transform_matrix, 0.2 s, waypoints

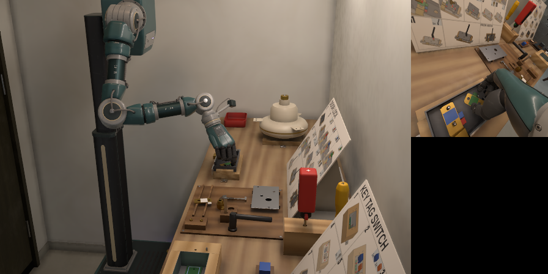R 454 -272 42, 12 15 -98, 58 -81 -6, 17, tips 15 24 124, 15 68 125, 6 43 75, -10 41 66, -22 39 60. Base. Camera 611 -1783 693, -15 93 -35, 99 15 -2
matrix: 0.808 0.578 0.116 0.454 0.561 -0.814 0.150 -0.272 0.181 -0.057 -0.982 0.042; gripper: 0.017; thumb: 0.015 0.024 0.124; index: 0.015 0.068 0.125; middle: 0.006 0.043 0.075; ring: -0.010 0.041 0.066; little: -0.022 0.039 0.060
base: 0.000 0.000 0.000

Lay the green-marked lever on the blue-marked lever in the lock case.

matrix: 0.772 0.626 0.110 0.453 0.611 -0.778 0.147 -0.272 0.178 -0.046 -0.983 0.038; index: 0.015 0.069 0.125; little: -0.021 0.039 0.060
